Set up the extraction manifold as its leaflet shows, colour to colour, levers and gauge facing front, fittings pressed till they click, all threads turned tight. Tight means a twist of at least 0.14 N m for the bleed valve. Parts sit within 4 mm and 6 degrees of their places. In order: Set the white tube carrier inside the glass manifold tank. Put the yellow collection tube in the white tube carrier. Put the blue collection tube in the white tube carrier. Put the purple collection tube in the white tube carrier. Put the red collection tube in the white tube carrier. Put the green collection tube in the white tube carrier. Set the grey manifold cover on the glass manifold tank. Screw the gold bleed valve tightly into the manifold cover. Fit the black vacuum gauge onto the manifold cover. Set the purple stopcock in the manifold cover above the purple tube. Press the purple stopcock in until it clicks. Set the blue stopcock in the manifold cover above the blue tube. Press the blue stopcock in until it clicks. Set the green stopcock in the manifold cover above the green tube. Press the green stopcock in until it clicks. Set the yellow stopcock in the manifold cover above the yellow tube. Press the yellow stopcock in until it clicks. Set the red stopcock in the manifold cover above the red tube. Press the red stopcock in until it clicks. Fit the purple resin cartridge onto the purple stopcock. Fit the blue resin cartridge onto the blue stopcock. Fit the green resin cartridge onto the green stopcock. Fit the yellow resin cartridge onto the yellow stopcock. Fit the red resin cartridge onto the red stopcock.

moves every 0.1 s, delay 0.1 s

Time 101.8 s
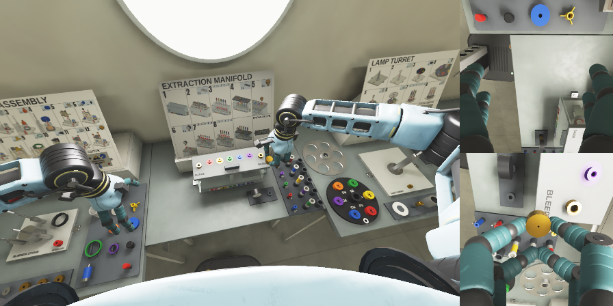C554 R538630339500600499472501596018t519485631i519519632m481507627r481496627e598555296 L425623292500600500482500598112t519566631i519434631m481434631r481566631e371549240 E495555

R491502520501507500500
R495507510
R499507503
R500504500
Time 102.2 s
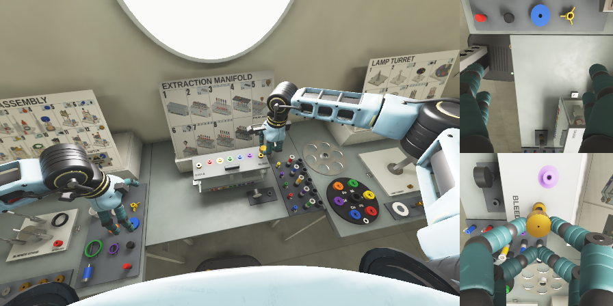C554 R535629347500600499481501598018t519485631i519519632m481507627r481496627e592555300 L425623292501600500482500598112t519566631i519434631m481434631r481566631e371549240 E495555

hold
hold
hold
R501503498503500503500
R501505497505500505500
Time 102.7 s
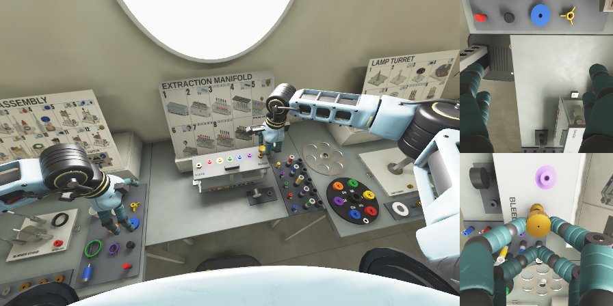C554 R534630348500600500482500598018t519485631i519519632m481507627r481496627e592556300 L425623292501600500482500598112t519566631i519434631m481434631r481566631e371549240 E495555

R502508497
R502509498503500503500t500516494i500472486
R501509498501500502500
R500507499
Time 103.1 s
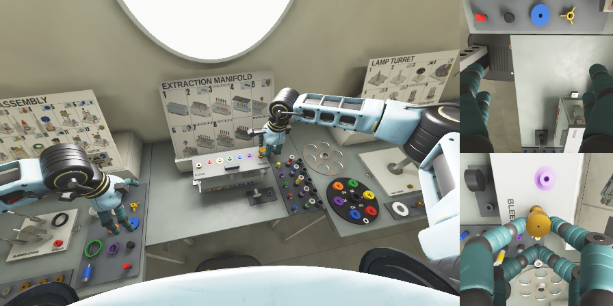C554 R534632347496600504482495598018t519485631i519519632m481507627r481496627e594557299 L425623292501600500482500598112t519566631i519434631m481434631r481566631e371549240 E495555

R500504499
R500502499
hold
hold
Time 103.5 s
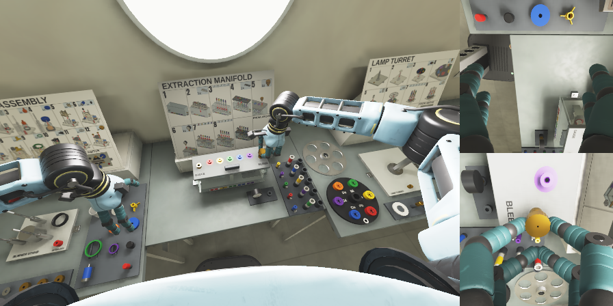C554 R534634347495600504482495598018t518484631i519519631m481507627r481496627e594558298 L425623292501600500482500598112t519566631i519434631m481434631r481566631e371549240 E495555

R500500496500516500500
R500500493500533500500
R499500490500552500500
R497500488500565500500
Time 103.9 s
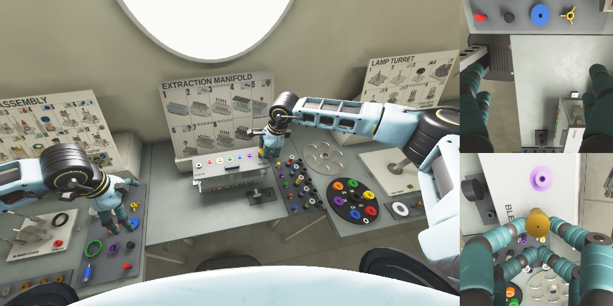C554 R534634346496600505501495600018t518484631i519519631m481507627r481496627e594558298 L425623292501600500482500598112t519566631i519434631m481434631r481566631e371549240 E495555

R495500488500572500500e497500502
R493500489500575500500
R491500491500576500500
R489500493500577500500
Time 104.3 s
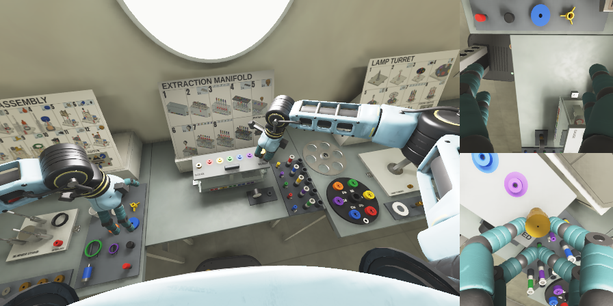C554 R533634343500600506569495572018t518484631i519519631m481507627r481496627e594558298 L425623292501600500482500598112t519566631i519434631m481434631r481566631e371549240 E495555

R488500496500577500500
R488500498500578499500
R488500501500577499500
R489500503500577499500
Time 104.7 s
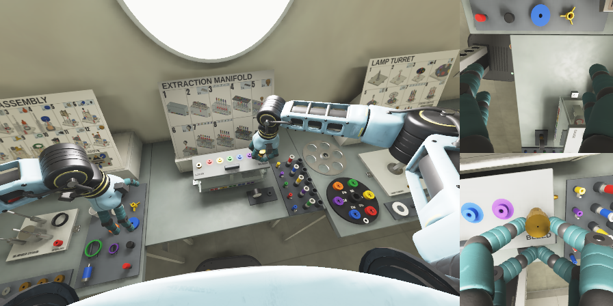C554 R529634342505600503600495498018t518484631i519519631m481507627r481496627e590560301 L425623292500600500482500598112t519566631i519434631m481434631r481566631e371549240 E495555

R490500506501577500500
R492500508501577500500
R494500509500577500500
R496500510500577500500
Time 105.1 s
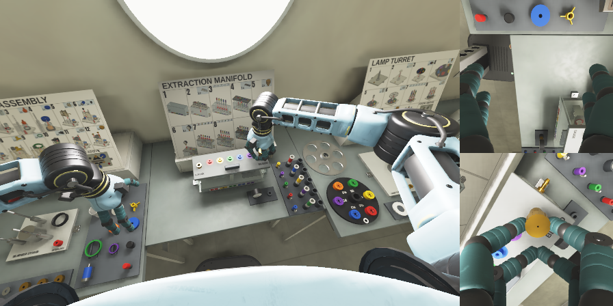C554 R526634344506600499566495425018t518484631i519519631m481507627r481496627e585563302 L425623292501600500482500598112t519566631i519434631m481434631r481566631e371549240 E495555

R498500511500577500500e490504503
R501500511500578499500e493503502
R504500511500578500500e496503501
R506500510500577500500
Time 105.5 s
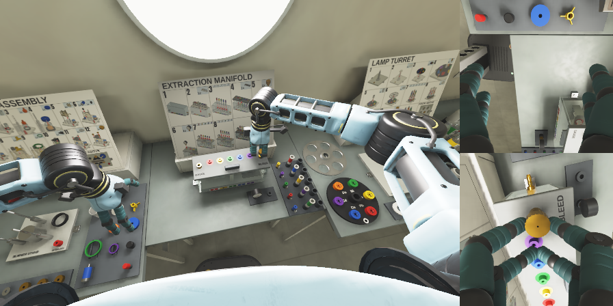C554 R525634348503600495489495401018t518484631i519518631m481507627r481496627e582564303 L425623292501600500482500598112t519566631i519434631m481434631r481566631e371549240 E495555

R509500509500577500500
R510500507500577500500
R512500504500577500500
R513500502500576500500
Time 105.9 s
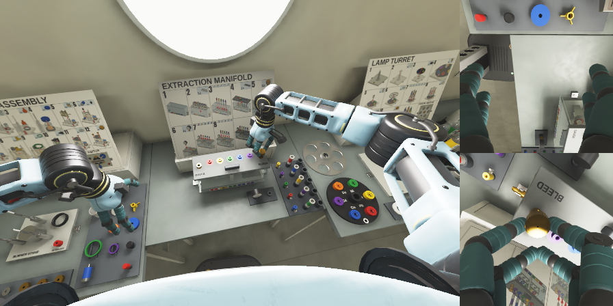C554 R527635351498600494419495441018t518484631i519518631m481507627r481496627e583566302 L425623292501600500482500598112t519566631i519434631m481434631r481566631e371549240 E495555

R513500500500572500500
R511500498500565500500
R508500497500546500500
R505500498500527500500
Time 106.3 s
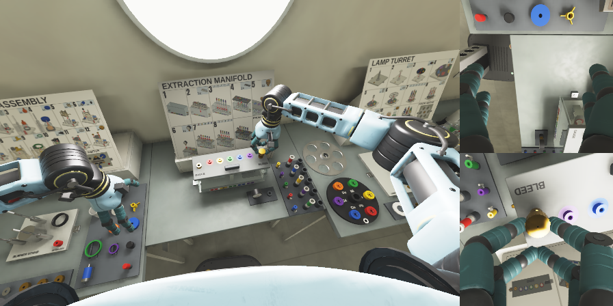C554 R531635351495600497401495512018t518484631i519518631m481507627r481496627e587567300 L425623292501600500482500598112t519566631i519434631m481434631r481566631e371549240 E495555

hold
hold
hold
hold
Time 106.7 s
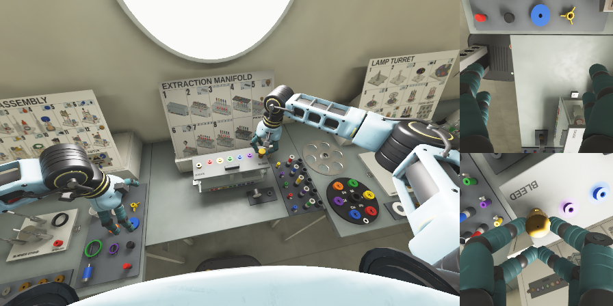C554 R531635351494600498404495528018t518484631i519518631m481507627r481496627e589567299 L425623292501600500482500598112t519566631i519434631m481434631r481566631e371549240 E495555

R499499499502498497500t500512496i499478491m500491496r500509496
R498498499503494495500t500504499i500492498m500497499r500503499
R495498499503480495500t500499500i500501500m500501500r500499500
R493499499502464497500t500497500i500503500m500503500r500497500
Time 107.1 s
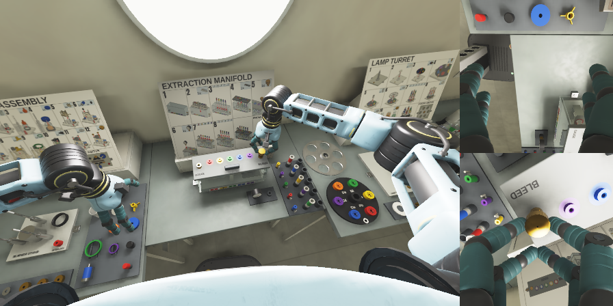C554 R531634352498600499403498525020t518483632i519519631m481507627r481495627e588567300 L425623292500600500482500598112t519566631i519434631m481434631r481566631e371549240 E495555

R491499498501447498500t500496500i500505500m500505500r500495500
R490499497501435500500t500494499i500507499m500510502r500488502
R489499495500428500500t500495499i500504499m500511503r500487503e493494505
R490500493500424500500t500497500i500500499m500510503r500488503e495493504
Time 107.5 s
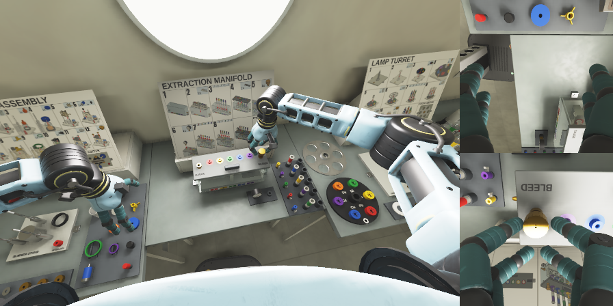C554 R528634351500600500405500470031t518477631i519525631m481514628r481487628e586566301 L425623292501600500482500598112t519566631i519434631m481434631r481566631e371549240 E495555

R492499491500423500500t501500500i500498500r500492502
R494499489500422500500t500501500m500504501
R496499487500422500500t500501500r500497501
R498500487500422500500
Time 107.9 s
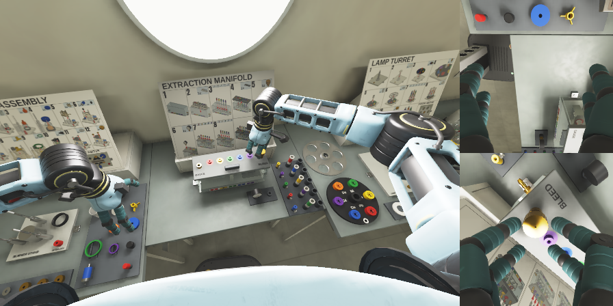C554 R526634349500600500457500410031t519476631i519524631m481522631r481478631e585564302 L425623292501600500482500598112t519566631i519434631m481434631r481566631e371549240 E495555

R501499487500422500500
R503500487500422500500
R506500488500422500500m500501500
R508500489500422500500
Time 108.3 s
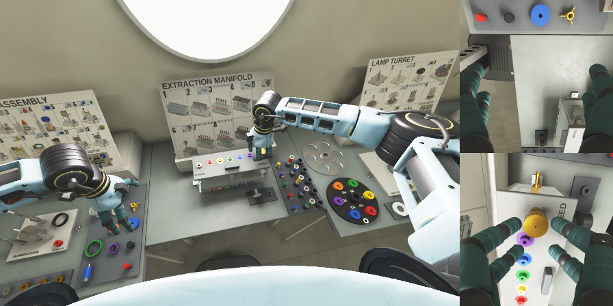C554 R525634345500600500539500408031t518476631i519523631m481523631r481477631e587563302 L425623292501600500482500598112t519566631i519434631m481434631r481566631e371549240 E495555

R510499491500422500500
R511499493499422500500
R512499495499422500500
R513500498500422500500e507492498
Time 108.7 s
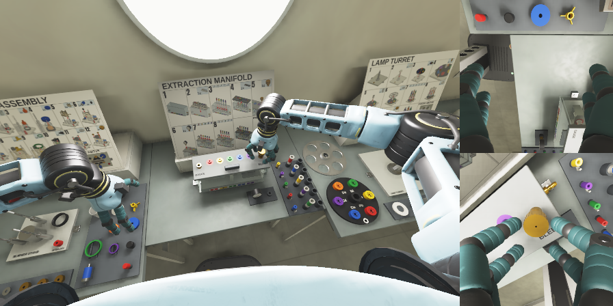C554 R528634343500600500595500467031t518476631i519523631m481523631r481477631e590562300 L425623292501600500482500598112t519566631i519434631m481434631r481566631e371549240 E495555

R513500500500422500500
R513500503500422500500
R511499505500422500500
R510499507500422500500
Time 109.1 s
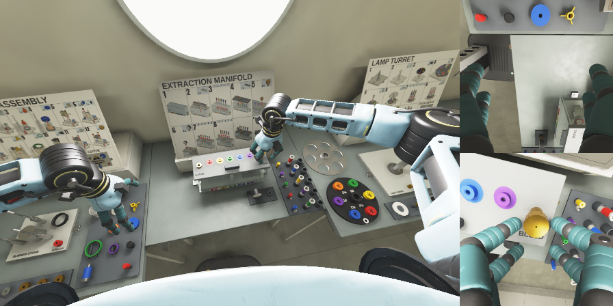C554 R532634343500600500587500548031t518476631i519523631m481524631r481477631e592559299 L425623292501600500482500598112t519566631i519434631m481434631r481566631e371549240 E495555

R508499509500422500500
R506499510500423500500
R503500511500422500500
R501500511500423500500
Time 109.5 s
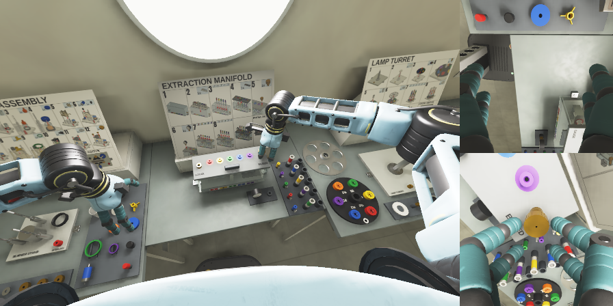C554 R534634346500600500523500597031t518476631i519523631m481524631r481477631e592558299 L425623292501600500482500598112t519566631i519434631m481434631r481566631e371549240 E495555

R498500510500427500500
R497499509500434500500
R497499506500453500500
hold
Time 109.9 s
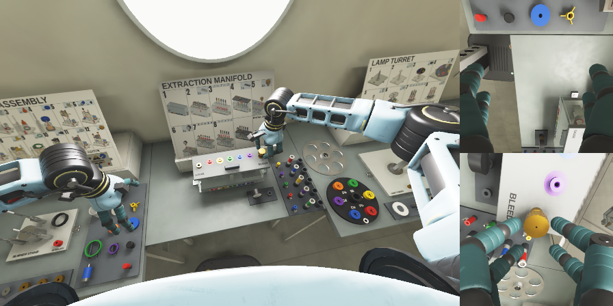C554 R534634349500600500456500590031t518476631i519523631m481524631r481477631e590558301 L425623292501600500482500598112t519566631i519434631m481434631r481566631e371549240 E495555

hold
hold
hold
hold
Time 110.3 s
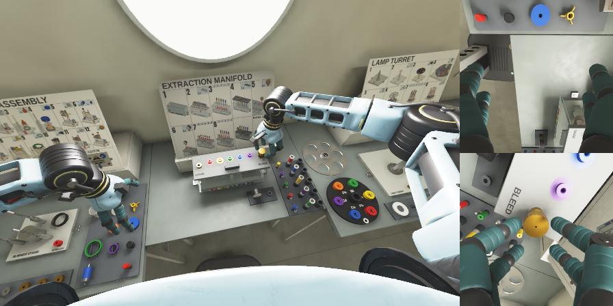C554 R533634350500600500436500577031t518476631i519523631m481524631r481477631e589558301 L425623292501600500482500598112t519566631i519434631m481434631r481566631e371549240 E495555

Rt500505500i500495500m500495500r500505500
Rm500490500
Rt500505500m500496500r500505500
Rt501500500i500495500m500496500r500505500
Rt500503499i500496499m500497499r500504499
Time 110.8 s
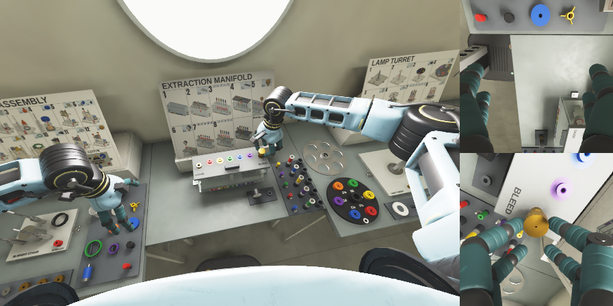C554 R533634350500600500436500577023t518480631i519520631m481517631r481482631e589558301 L425623292501600500482500598112t519566631i519434631m481434631r481566631e371549240 E495555

Rt500510497i500486495m500487495r500513495
Rt500516494i500478490m500479490r500521490
Rt500517492i500475488m500479489r500521489
R501499498500502500500t500518492i500474488m500485492r500515492
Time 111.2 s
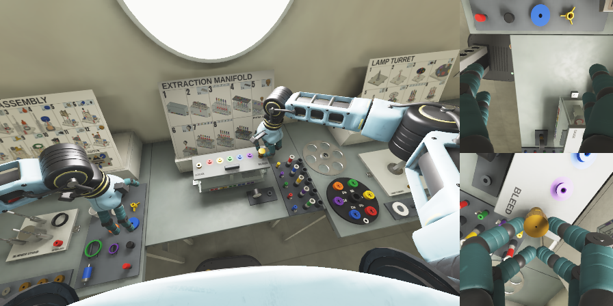C554 R533634350500600500436500577019t519482631i519518631m481506626r481494627e589558301 L425623292501600500482500598112t519566631i519434631m481434631r481566631e371549240 E495555

R502499496500516500500t500517493
R503499494500533500500m500487494e503497499
R504499491500552500500
R503499488500565500500
